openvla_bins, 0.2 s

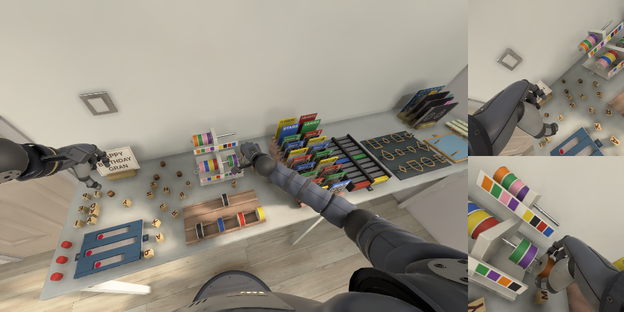R 47 7 799, -10 33 94, -26 -92 29, 30, tips 15 16 124, 15 77 125, 6 45 63, -10 43 56, -22 41 51. L -368 50 479, 0 64 77, 13 76 -63, 38, tips 15 -10 124, 15 -83 125, 6 -43 74, -10 -41 66, -22 -40 59. Base. Camera 1506, 0 -64 -77

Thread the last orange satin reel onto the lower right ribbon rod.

121 130 127 128 128 128 41 128 128 128 128 128 128 128 128 128 128 128 128 128 128 128 128 128 128 128 128 128 101 128 128 128 128 128 128 128 128 128 128 128 128 128 128 128 128 128 128
